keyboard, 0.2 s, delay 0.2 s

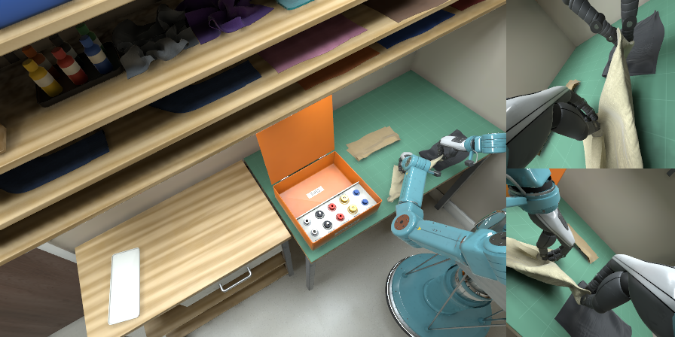R 627 1088 700, -3 100 5, -52 -6 85, 0, tips 13 36 124, 17 47 124, 3 45 125. L 494 1163 688, 0 100 0, -15 0 -99, 0, tips 17 -44 123, 21 -58 124, 4 -51 124. Base. Camera 1178, -13 83 55, 99 16 0

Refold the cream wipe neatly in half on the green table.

L> r9 s4 q1
